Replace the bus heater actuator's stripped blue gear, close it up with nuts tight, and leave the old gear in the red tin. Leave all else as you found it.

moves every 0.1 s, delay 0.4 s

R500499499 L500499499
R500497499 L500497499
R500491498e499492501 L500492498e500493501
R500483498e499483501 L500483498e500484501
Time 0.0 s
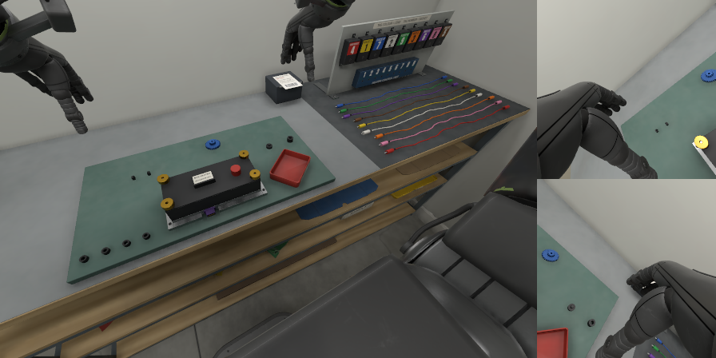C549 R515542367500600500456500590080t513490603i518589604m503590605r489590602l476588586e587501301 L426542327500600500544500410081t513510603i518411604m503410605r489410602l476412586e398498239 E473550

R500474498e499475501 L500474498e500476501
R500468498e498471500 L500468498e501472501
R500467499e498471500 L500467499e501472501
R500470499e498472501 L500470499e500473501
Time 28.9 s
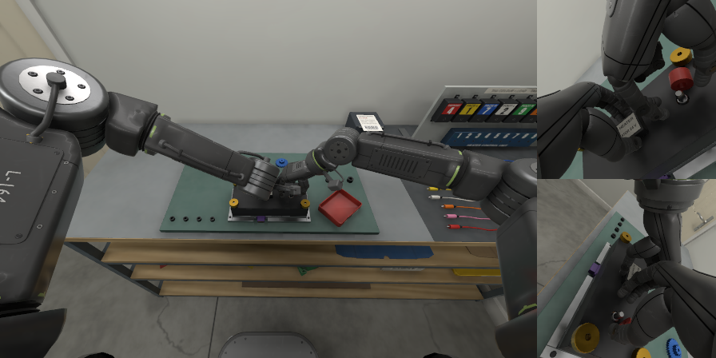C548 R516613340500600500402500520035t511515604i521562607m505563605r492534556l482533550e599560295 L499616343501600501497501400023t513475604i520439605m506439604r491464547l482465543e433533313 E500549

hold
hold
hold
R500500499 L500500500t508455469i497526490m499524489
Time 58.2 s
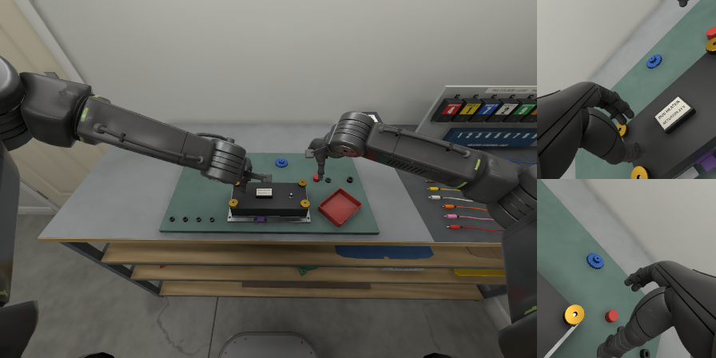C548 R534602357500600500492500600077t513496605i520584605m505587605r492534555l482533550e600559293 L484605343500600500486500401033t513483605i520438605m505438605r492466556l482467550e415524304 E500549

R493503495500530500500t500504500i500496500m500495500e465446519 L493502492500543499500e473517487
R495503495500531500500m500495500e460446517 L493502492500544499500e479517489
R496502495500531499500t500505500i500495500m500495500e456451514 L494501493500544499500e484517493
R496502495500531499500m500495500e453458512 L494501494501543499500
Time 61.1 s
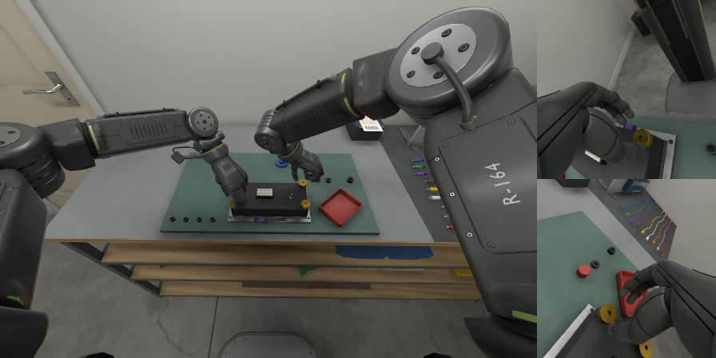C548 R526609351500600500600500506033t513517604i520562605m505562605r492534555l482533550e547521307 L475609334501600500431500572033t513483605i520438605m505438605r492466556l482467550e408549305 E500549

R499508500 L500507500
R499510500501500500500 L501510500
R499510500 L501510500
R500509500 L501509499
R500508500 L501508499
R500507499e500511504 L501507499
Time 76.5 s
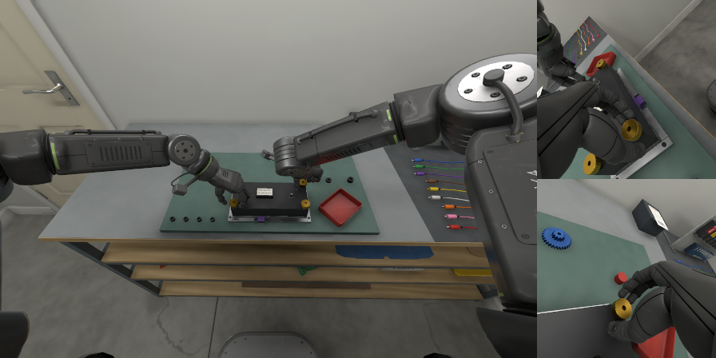C548 R526616352500600500576500565032t513517605i520561606m505562605r492534555l482533550e565530309 L475615335498600500401498514033t513484605i520438605m505438606r492466555l482467550e398546298 E500549

R500499499500507500500t500505500i500493500m500495500 L501499499500508500500t500494500i500505500m500506500
R500499499500499500500t500505500i499498500m500495500 L501500499500499501500t500499500i500505500m500506500
R500499499500484500500t500500499i499499499m500497500 L501500499500483501500i500505500m500501500e490495495
R500500499500468500500t500505498i499494498m500498498 L500500499501466501500i500506500
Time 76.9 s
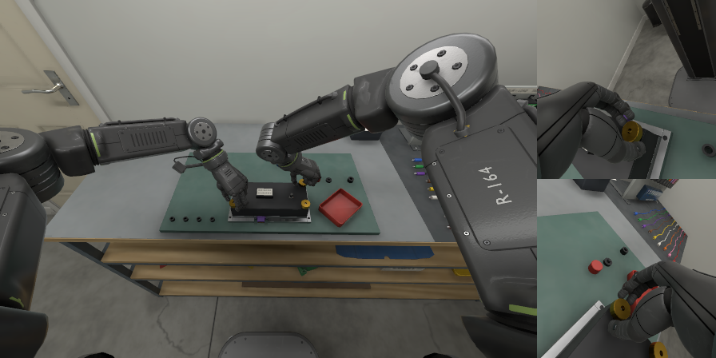C548 R526615351500600501599500513027t513520605i520559606m505560605r492534555l482533550e549527309 L475615334500600500426500567028t513481605i520440605m505441606r492466555l482467550e407551305 E500549

R500500498500454500500t501510497i499491498m500495498r500500498l500500498e525490497 L499499499501451500500t500492498i500501499m500504498
R500500498499445500500t501512497l501500498e545500499 L499499499501442500500t501486496i499504498m500508497r500500498l501500498
R500499499500441500500t501513497i499492498m500495498r500500497e555504498 L500499500501438500500t502482495i498506497m500510496
R500499499500440501500t500513496i498490497m500494497l501501498e561509495 L501499500501437500500t502485496m499511496r500500498
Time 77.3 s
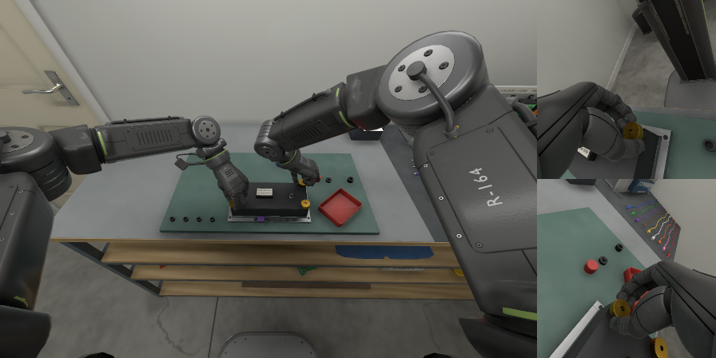C548 R525615352500600500599500512021t513523605i520557606m505556606r492534555l482533550e547526309 L475615334500600499427500569022t513480605i520446606m505445606r492466555l482467550e408551305 E500549

R500499498500446501500t500514496r500500498l500500498e560516493 L501498499501443499500t502486496i498508498r500500498l500500498
R499499498500453500500m500494498r500500498l500500498e557523492 L500498498501451498500r500500498e506459496
R499499499501459500500t501514496r500500498l500500498e553528491 L501499497500458498500i499508498r500500498l500500498e499486496
R499499499500457500500r500500498e553532487 L501499497500456498500
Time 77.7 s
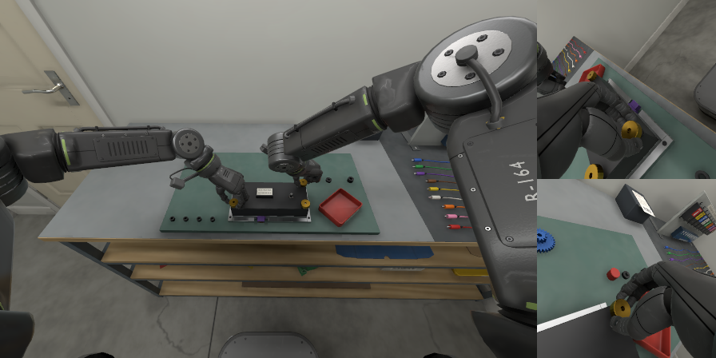C548 R526615352501600500570500571019t513524604i521555606m505555605r492533553l483533548e564524307 L475615335498600500400498505019t513476604i520445605m506445606r492466553l482467548e397542297 E500549

R500499499500451500500 L500499498500448499500t500485496r500500498l501499498
R500499499500444500500t502513496i499492498m500495498r500501498l500501498e543519481 L500498500502440499500
R501499498500441501500t502510498i499494499m500496499e534512482 L500498500502436499500
R501500498500442501500t502512497i499493498e527513485 L500498500503438499500t503486496r499499498l500500498e526516523
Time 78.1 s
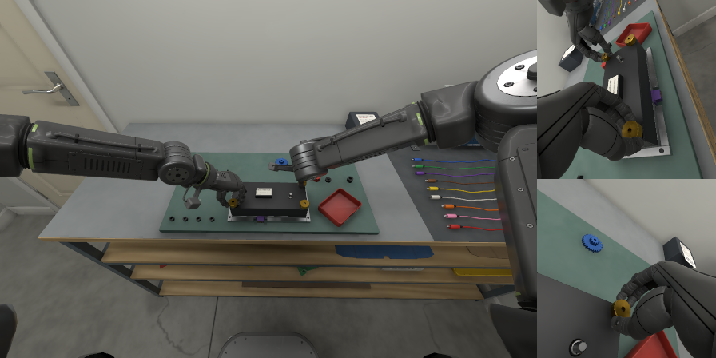C548 R525615352501600500528500596018t512524604i520555606m505556605r492533551l482533546e577530305 L475615334498600500410498455018t514477604i520446605m504446606r492466551l482467547e397533296 E500549

R500499499501447501500t502513496m500494498r499501499l500501499e516508491 L500498500502443500500e537500527
R500500500501451501500t502514496i499490497m500493497 L500498499501448500500e546483528
R500499500501453501500i499491497 L500498499501450501500e555470527
R500499500501453501500r500501499 L500499499501449501500e564460524
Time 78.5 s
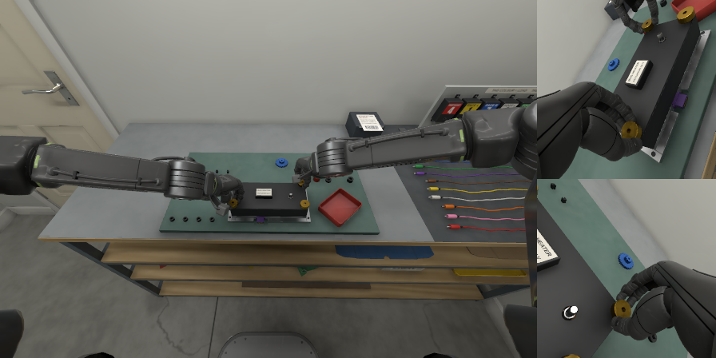C548 R525615351501600499468502595019t512524604i520555606m505556605r492534549l482534544e592536299 L475615334499600498454498411018t512477604i520446605m504445606r492466550l483466545e396542297 E500549

R500499499500450501500m500495499 L500499499500447502500r500499499l500499500e572456519
R500499499500445501500 L499498499500442502500e575457512
R499499499500440501500 L499498499500438502500e573464506
R499499498500438501500 L499498498500436502500e570471500
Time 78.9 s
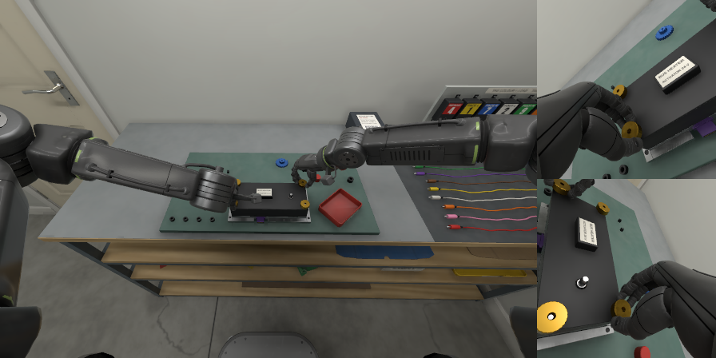C548 R526615351501600499420501560018t513524604i520554605m505555604r491535548l482535543e597539296 L476615334501600499515499401018t513477605i520446605m504445606r491465548l482466543e410539305 E500549

R499499498499442501500 L500498498500439501500e562477496
R499499498499451500500t499514496m500494498r500501500e458507521 L500498498500448501500e549485495
R499499498499464500500e465498516 L501498498500462500500
R499499498500479499500 L501498498500479500500
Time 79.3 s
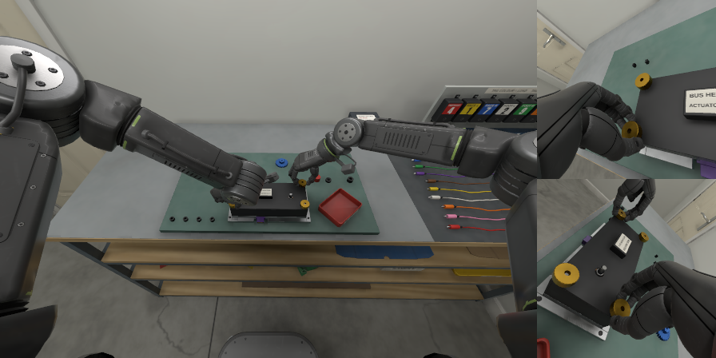C548 R525615352501600501400501495018t514524604i521555605m505555605r492536547l482535543e591553301 L475615335500600500578500437018t513477605i520446605m504446606r491464547l482465543e438523310 E500549

R499499498500490499500 L501499498500491500500t500485495m501509496
Rt500512496m501495498
Rt500514496
Rt499510497i499494499m501497499
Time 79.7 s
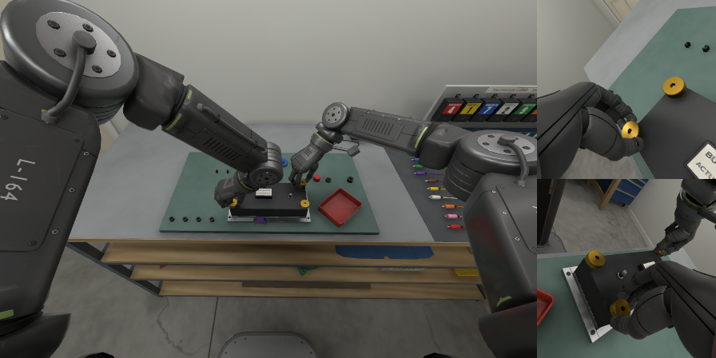C548 R525615352499600500415500448018t513524604i521555605m504555605r492536547l482535543e582554305 L475615334500600500599500485018t514477605i520446605m504446606r491464547l482465543e450519308 E500549

hold
hold
R499499498
R498499498
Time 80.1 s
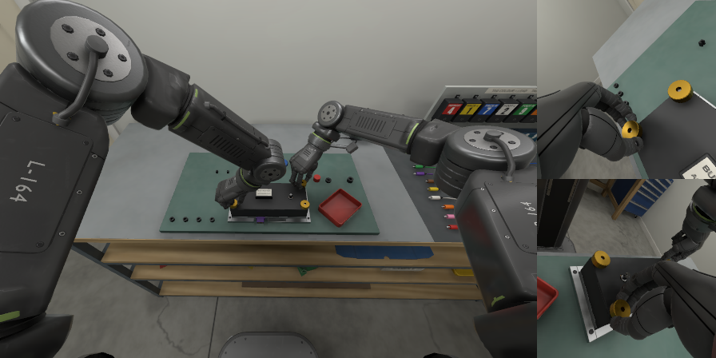C548 R525615352500600500419500441018t513524604i521554605m505555605r492536547l482535543e580554306 L475615334500600500600500494018t513476604i520446605m506445606r491464547l482465543e451520308 E500549

hold
Rt501512497
Rt501514496i499494498m499496498
Rt501515496i498493498m499495498
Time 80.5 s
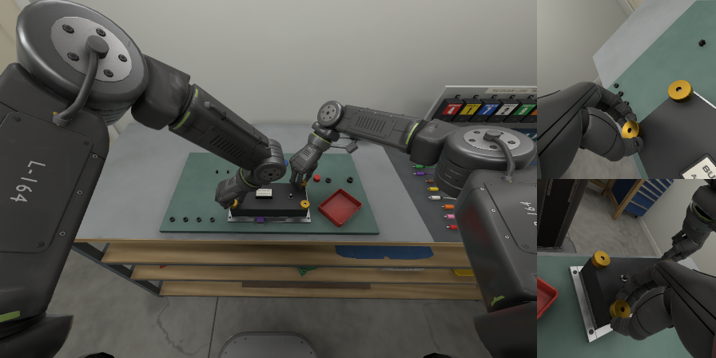C548 R525615351500600500419500441019t512523604i521554606m506555605r492536547l482535543e580553307 L475615334499600500600501494018t513476604i520446605m506445606r491464547l482465543e451520308 E500549

Rt501516495
Rt501513496i499494498m500496498 Lt500489497i499507498m499509497
R499499499500501500500t500505499i500498500m500499500 L500498499500502500500t500496499i499503499m500503499
R499499499500505500500t500499500i501500500m500501500 L500498499500505500500t500501500i500499500m500499500
R499499498500517500500t500499500i500501500m500502500 L500499499500519500500t500501500
R499499498501532500500t500498500i500502500m500502500 L500499499500534500500t500502500i500498500m500498500
R500499498501546500500t500498500i500503500m500503500e536490483 L499499498499548500500t500502500i500498500m500498500
R500499498501554501500t500496500i500506500m500505500r500500501l500500501 L499499498499556500500t500505500i500494500m500494499r500500501l500500501e468496498
R500498498501558501500t501496500i499506500r500498503l500499503 L499499497499561500500t500505500m500495499e449507501
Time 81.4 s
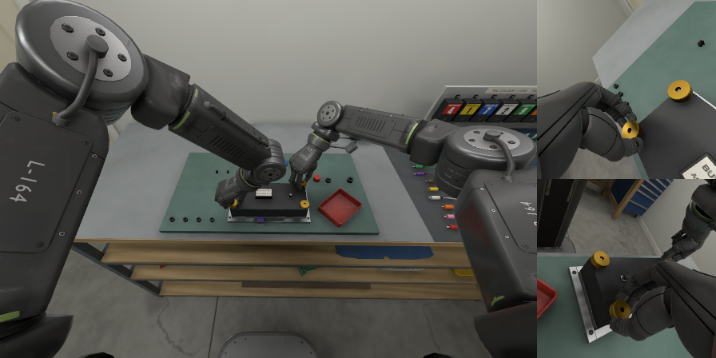C548 R525615351500600500418500442020t512522605i521554606m505555605r492536547l482535543e580553306 L475615334499600500600501492020t513477604i520445606m505444606r491464547l482465543e451520308 E500549

R499498499501558501500t501498500r500497504 L500499498500561499500t499503500m500497499r500502505l500502504
R498498499500551502500r500499504l500498504 L499500499500554499500r500501503l500501503e452506496
R498498498500542502500r500500503l500500503 L499500498500544499500m500501500l501502503e455510495
R498498498500536502500r500500503 L500500498500537499500r500500502l501501503e453518495
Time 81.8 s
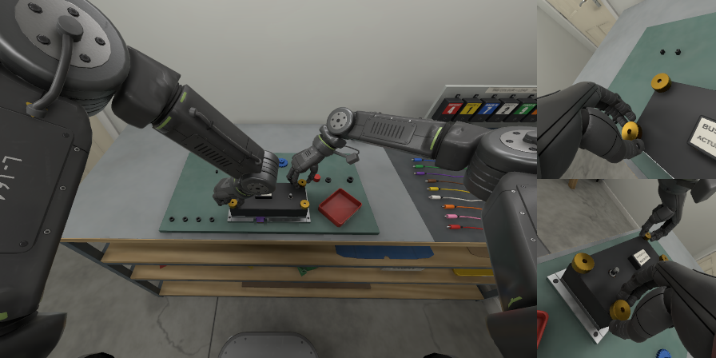C548 R525615351502600500401502483027t512519605i521558606m505558605r492536547l482535543e590550301 L475615334499600500585501447026t513480604i520442606m505440606r491464547l482465543e447516307 E500549

R499498499500532501500l500500501e466445505 L500500499500533499500e451522493
R499498498500529501500r500500502l500500501e470459504 L499500499501531499500e454523492
R499499497500527501500r500500502 L498500499501528499500r500500502l500500501e458523490
R499499497500526501500l501499502e512516499 L499499499500527499500l500500501e462522489
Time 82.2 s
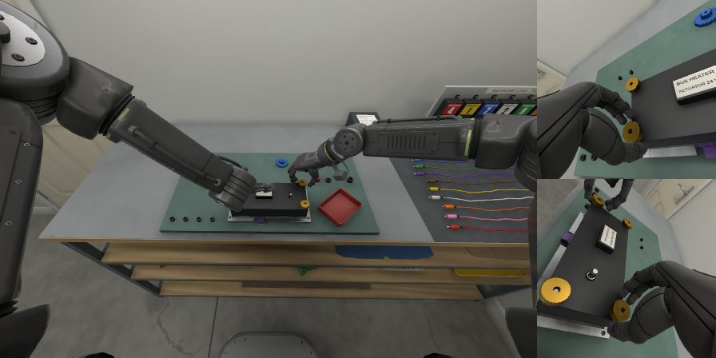C548 R525615352501600500412501548032t513517605i520562606m505561605r492534552l482534547e593534298 L475615334499600499531500405033t513483604i520438606m505438605r492466551l482467547e426520306 E500549

R501499499501526501500e519529499 L500499499500526500500r500500502e464521487
R501499501501530500500e517535500 L501499499500530500500e464523485
R501499501501540500500e508536504 L500500499500541500500e460527480
R500498501501549500500 L499500499500551500500e461527478
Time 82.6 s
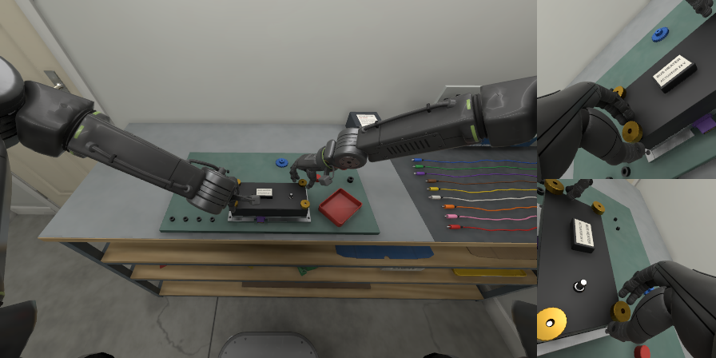C548 R525615351501600500430501571032t513517605i520562606m505561605r492534555l481534548e588525298 L476615334500600500500500400032t513483604i520438606m505438605r492466553l482468549e416525304 E500549

R500498500501554500500 L498500499500557499500e471516481
R499498499501554500500e470507519 L499499499500557498500e492493491
R499499499501549500500e464498519 L500498501500550498500e503489499
R500500499501543500500e460489517 L502497503501544498500e500506501
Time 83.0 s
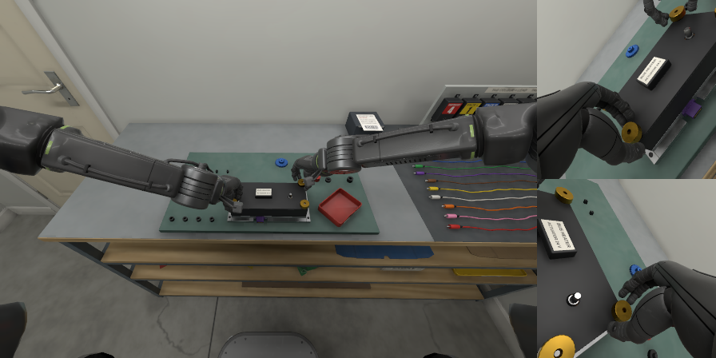C548 R525615351500600500465501594032t513517605i520562606m505561605r492534556l482533550e592537299 L475615334499600499457499410032t513483604i520438606m505438605r492466555l482468550e399535298 E500549

R501500499500540500500e457481514 L502497503501541498500
R500500498500545499500e448476513 L501499500500547499500
R500499499500551499500e439474511 L500499498500554499500
R500499499500557499500e433474507 L501498498500560498500
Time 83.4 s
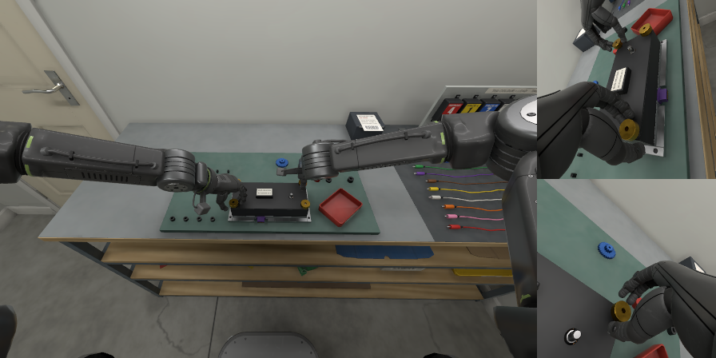C548 R525615352500600500518500598032t513517605i520562606m505561605r492534556l482533550e586539303 L475615333498600499415498447032t513483604i520438606m505438605r492466555l482468550e397534296 E500549

R501499499500558499500e437483504 L502498498499562498500
R501498499500555500500e445489501 L502498498499558498500
R501498499500548500500t500503500i500496500m501499501e453494499 L502498498499550499500t500498500i499503500m500503500
R500497499501533500500t500505500i500493500m501496501 L502498498500535499500t500495500i499506500m500505500
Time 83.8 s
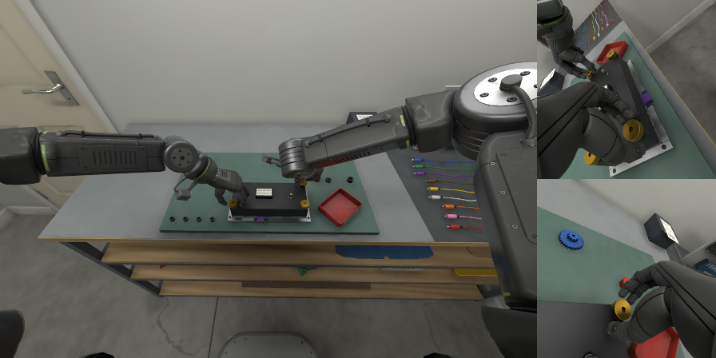C548 R525615351500600500564500576032t513517605i520562606m505561605r492534556l482533550e570532308 L475615335497600500400497496032t513483604i520438606m505438605r492466555l482468550e396543297 E500549

R499498499501519500500t500505500i500493499e479500499 L502499498500520500500m500505500
R500499499500507500500t500505500i500493500m500494500 Lt500496500i500506500m500505500
R500499499500499500500t500505500i500498500m500494500 L500500499500499501500t500501500i500506500m500505500
R500499499500484500500m500499500 L500500499501483501500i500506500m500505500e490496495
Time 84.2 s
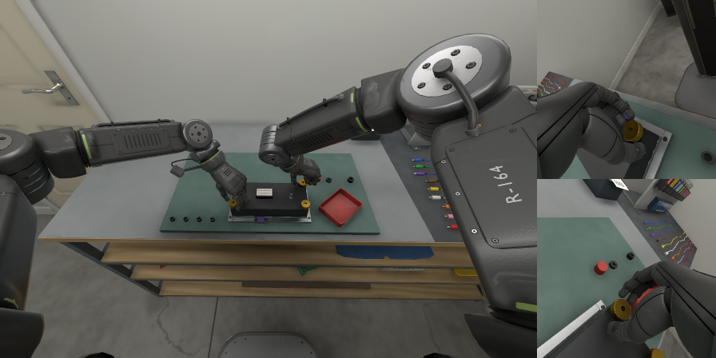C548 R526615351500600500597500523031t513517605i520562606m505561605r492534556l482533550e551527309 L475615334500600500419500559032t513483604i520438606m505439605r492466555l482468550e405550303 E500549

R500499499500468500500t500502499i499495498m500497498 L500500499501466500500t500497499i500502499m500501499
R500500499499454500500t500508498i499492498m499494498r500500498l500500499e525489497 L499500499501451500500t501491498i499504498m500503498r500500499l500499499e470489480
R500500498499445500500t500513496i499491498m499492497l500500498e545499499 L499499500501442500500t501486497i499507497m499506497r500500497l501500498
R500499498500441500500t500515495i499491497m500492497r500500497l501500498e555504498 L500499500500438500500t502485496i499508497m499507497
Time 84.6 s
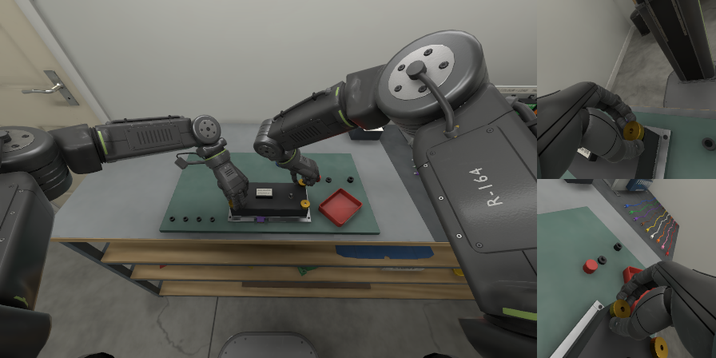C548 R525615351500600500600500507021t513523605i520556606m506557606r492534556l482533550e546526309 L475615334500600499431500572022t513480605i520445606m505445606r492466555l482468550e409551306 E500549

R500499498500440501500l501500498e560511496 L501499500501437499500t502488497i499509497m499508497l501500498
R499499498500446500500t500514496r500500498l501500498e560517494 L501498499501443499500m500508497r500500498l501500498
R499499498500453500500r500500498l500500498e558524492 L500498498501451498500r500500498e504461495
R499499499501459501500r500500498l500500498e554528491 L501498497500458498500m500506498r500500498l500500498e498488495
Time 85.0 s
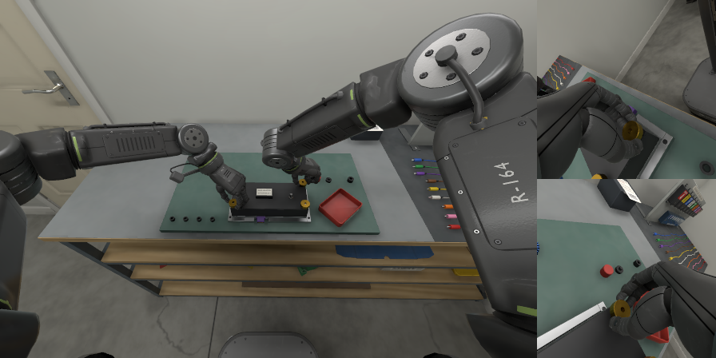C548 R526615352501600500587500550019t513523605i520555606m505555606r492534554l482533549e554523308 L475615334498600500405498532019t512477604i520446605m505445605r492466554l482467549e401547300 E500549

R499499499501457501500e553531487 L501499497500456498500
R500499499500451501500r500500498l500500498 L500499498501448499500t501487497i498508498r500500498l500500498
R500499499500444500500e544519481 L500498499502440499500
R500499498500440500500t504514495i498493498r500500498l500501498e535514482 L500498500502436499500t504488497m500508497r500499498l500499499
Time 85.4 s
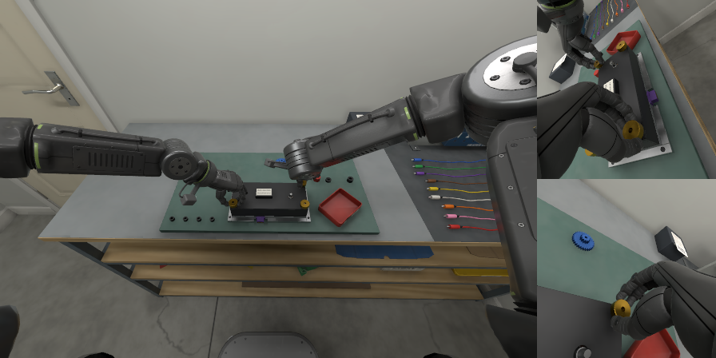C548 R525615351501600499534500594018t512524604i521555605m506556606r492534551l483533546e577529305 L475615335498600500408498461018t513477604i521446605m505447605r492466551l483467546e397533296 E500549

R500499498500442500500e528515485 L500498500502438499500e525516522
R500499499501447501500 L500498499502443500500e536500527
R500499499501452501500t503514496r499501499l500501499 L500498499502448500500e545483528
R500499500501453501500 L500498499501449501500t504487496r500499499l500499499e556470528
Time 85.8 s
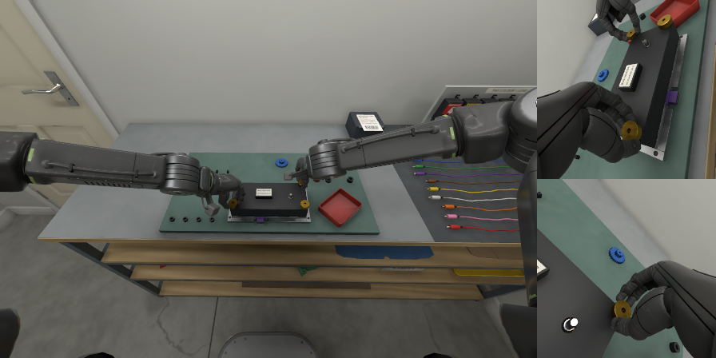C548 R525615351501600499485501599018t511523604i521553605m506556605r492534550l482533544e589535300 L475615334498600498438498421018t510477604i521446605m505445605r492466549l482467544e395540296 E500549

R499498500501453501500 L500499499501449501500e564458524
R499499499500449501500 L500499499500447502500e572454519
R500499499500445501500t500515496r500501499l500501500 L500498499500442502500e575457512
R500499498500441501500 L500498499500438502500e573464506
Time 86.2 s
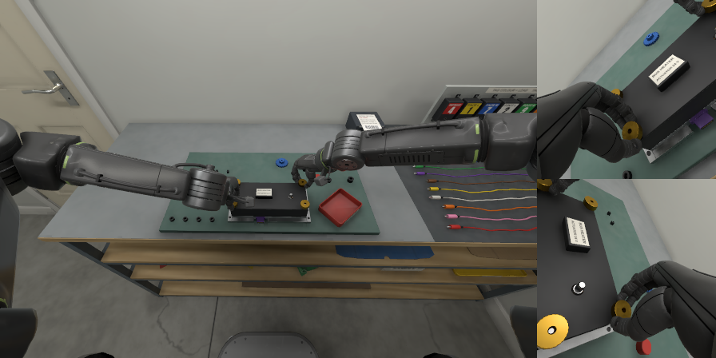C548 R525615351501600499429502570019t513524604i520554605m505556605r492534548l482534543e596537296 L475615334501600499501499400018t511477604i520447605m505446605r492465548l482466544e405542303 E500549

R499499498500439502500 L500498498500436502500e570471501
R499499498499442501500 L500498498500440501500e563478497
R499499498499450501500e459508521 L501498499500448501500e549486496
R499499498500464500500 L501498499500462500500
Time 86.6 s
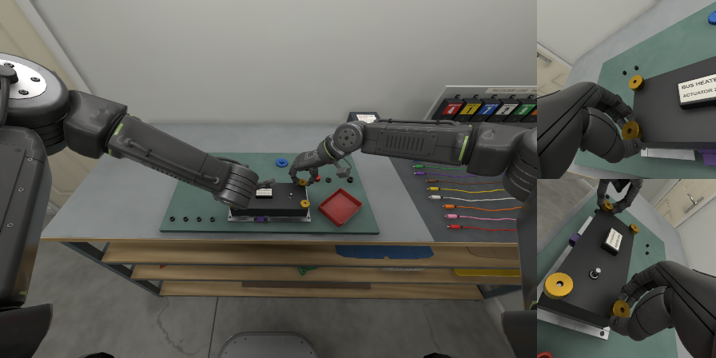C548 R525615352502600500402502521019t515523604i520554605m505554605r491535547l482535543e596548298 L475615334501600500558499418018t512477604i520447605m505446605r492464548l482465543e427528310 E500549

R499498498500479500500e478498510 L501498499500478500500
hold
R499499499
hold
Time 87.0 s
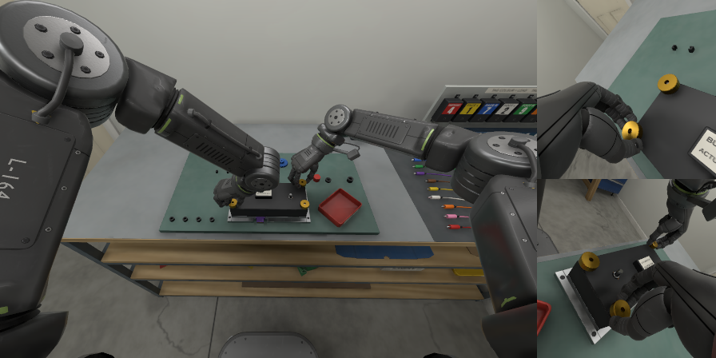C548 R525615351500600500413500451019t514523604i520554605m506555605r491535547l482535543e582554305 L475615334499600500598501480018t512478604i520447605m505446605r492464548l482465543e449519308 E500549

hold
R499499499501502499500t499512497i499494499m500496499r500501500 L501499498500501500500t503490498i498507498m500506498
R499499499501506500500t499505499i500498500m500498500 L501499498500505500500t501496499i499503499m500502499
R499499499501519500500t500499500i500501500m500501500r500499500 L500498498499519500500t500501500i500499500m500499500e501492496
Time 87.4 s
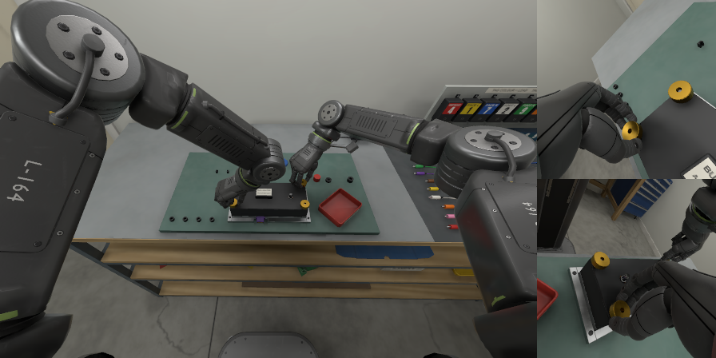C548 R525615351500600500419500441019t514523604i520554605m506554605r491535547l482535543e580554306 L475615334499600500600501493018t512477604i520446605m505446605r492464548l482465543e450520308 E500549

R499499499500533500500t500499500r500499500 L500499498499535500500t500501500m500499500
R500499498500546500500t500499500i500502500m500502500e534490483 L500499498499549500500t500502500i500499500m500498500e486488495
R500499498500554500500t500498500i500502500m500503500 L500499498499557500500t500502500i500498500m500498500e465498499
R500499498501558501500t500496500i500505500m500506500r500500501l500500501 L500499498499561500500t500505500i500494500m500495500r500500501l500500501e448507501
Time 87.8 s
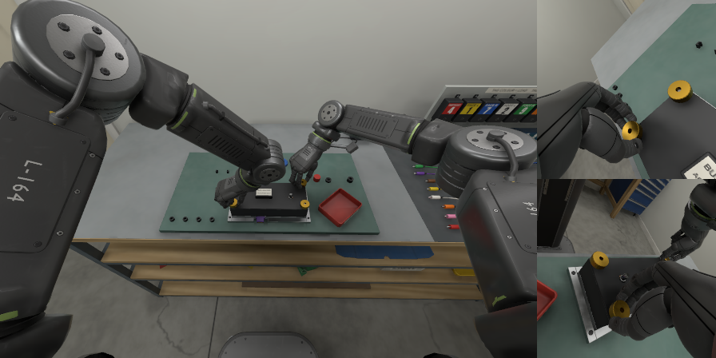C548 R525615352500600501415500447021t514521605i520554606m506555605r492536547l482535543e582553306 L475615334499600501599501486020t512478604i520445606m504445605r492464548l482465543e451519308 E500549

R499499499501558501500i500505500r500500503l500498502 L500500498500560499500i500494500
R498498498501551502500t500498500r500499503l501497503e507459491 L499500498500553499500t500502501m501496500r500501505l500502504e452506496
R498498498501542502500r500499506l500499503 L499500498500544499500r500501504l500501503e453511495
R498498498500536502500t499500500r500499504l500500502 L500499498500538500500e451518495
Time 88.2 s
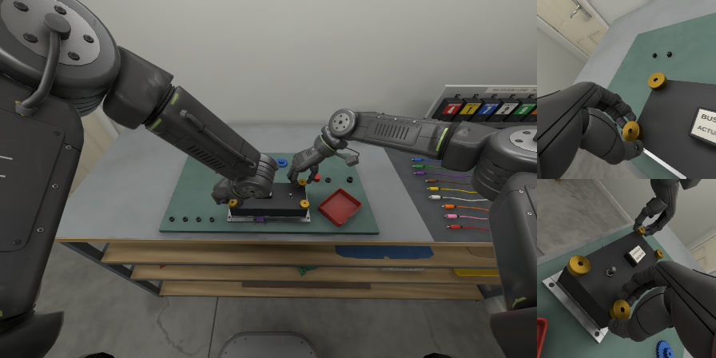C548 R525615352502600500400502502026t513519605i520558606m506558605r492535547l482535543e593548300 L475615334499600499573500431026t512481604i520442606m504442606r492464548l482465543e441517307 E500549

R499499499500533501500r500500504l500500501e467447505 L499500499500534500500r500500502l500500501e451523493
R499499498499530501500l500500501 L499499499500531499500l500500501e454524491
R499499497499527501500r500500502l500500501 L498500499500528499500l500500501e458525490
R500499497500526501500l500500501e515521498 L500499499500527499500r500501503l501501503e462523489
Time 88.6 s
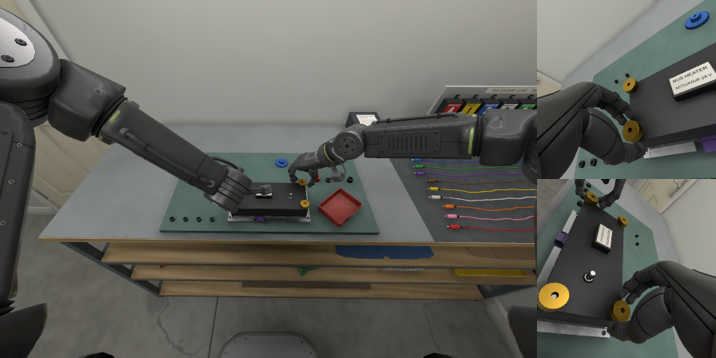C548 R525615352501600501413501549032t513517605i520561606m506562605r492534552l482533546e595537297 L475615334499600499530500405033t512483605i520438606m505438606r492466552l482467546e430518307 E500549

R501499499501527500500l501500501e520533498 L501499500501527500500e464522488
R501499501501535500500l501500501e517540501 L501500499500535500500e461526483
R501498501501545500500l500500501 L500500499500546499500e458529478
R500498501501553500500l500500501 L498500499499555499500e462525477
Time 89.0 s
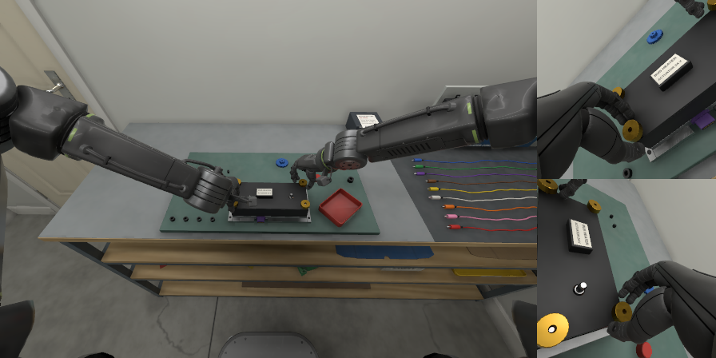C548 R525615351501600499434501575032t512517605i520561606m506562605r492534555l481533547e588525298 L475615334499600499494499400032t512483605i520438606m505438606r492466553l482467548e415526304 E500549

R499498500502555500500l500500501 L497500499500558499500e478507484
R499499499501552500500e468505518 L498499500500555498500e496488494
R500499499501546500500l500500501e463495518 L500497502501548498500e501493499
R501500498500542500500e459486516 L502497503501542498500e498516501
